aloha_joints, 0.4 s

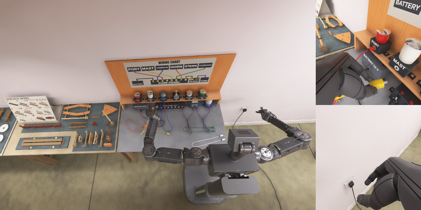R joints 87 77 -117 96 34 -39 138, 539 -473 97, 49 32 -81, 37 -92 -14, 12, tips 13 22 105, 13 57 106, 5 36 62, -9 33 56, -18 33 50. L joints 66 88 -75 101 49 -47 122, 541 519 223, 62 -31 -72, -29 -94 16, 2, tips 11 -29 105, 13 -49 107, 5 -38 52, -8 -36 47, -19 -35 43. Torso joints 754. Base. Camera -172 394 1538, 50 5 -87, -2 -100 -6
[1.145, 1.544, -1.311, 1.757, 0.855, -0.817, 2.126, 0.02, 0.011, -0.029, 0.105, 0.013, -0.049, 0.107, 0.005, -0.038, 0.052, -0.008, -0.036, 0.047, -0.019, -0.035, 0.043, 1.511, 1.352, -2.045, 1.684, 0.595, -0.683, 2.403, 0.14, 0.013, 0.022, 0.105, 0.013, 0.057, 0.106, 0.005, 0.036, 0.062, -0.009, 0.033, 0.056, -0.018, 0.033, 0.050, 0.754, 0.000, 0.000, 0.000]

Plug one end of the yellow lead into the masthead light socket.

[1.222, 1.123, -1.345, 1.199, 0.928, -1.033, 2.093, 0.00, 0.015, -0.055, 0.094, 0.018, -0.022, 0.094, 0.005, -0.038, 0.052, -0.008, -0.036, 0.047, -0.018, -0.035, 0.043, 1.515, 1.358, -2.044, 1.690, 0.597, -0.684, 2.399, 0.15, 0.013, 0.022, 0.105, 0.013, 0.056, 0.106, 0.005, 0.036, 0.062, -0.009, 0.033, 0.056, -0.018, 0.032, 0.050, 0.753, 0.000, 0.000, 0.000]
